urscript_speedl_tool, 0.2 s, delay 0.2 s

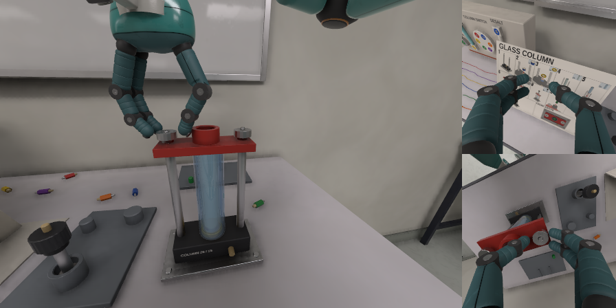R -86 40 217, -1 100 0, -99 -1 11, 30, tips 0 -23 145, 12 23 146, -12 24 147. L -533 -44 76, -44 53 72, 85 0 52, 31, tips 0 25 145, 12 -24 147, -12 -23 146. Base. Head -42 21. Camera 1058, 0 36 93, 100 0 0

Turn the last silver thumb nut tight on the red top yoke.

speedl(in_tool([-0.004, -0.002, 0.004, 0.03, 0.03, -2.21]), a=5) # right
rq_move(190) # right
set_thumb([0.000, -0.007, 0.000]) # right
set_index([0.000, 0.000, 0.000]) # right
set_middle([0.000, 0.000, 0.000]) # right
speedl(in_tool([0.000, 0.000, 0.000, 0.00, 0.00, 0.00]), a=5) # left
rq_move(192) # left
set_thumb([0.000, 0.000, 0.000]) # left
set_index([0.000, 0.000, 0.000]) # left
set_middle([0.000, 0.000, 0.000]) # left
set_base([0.000, 0.000, 0.00])
set_head([0.00, 0.00])
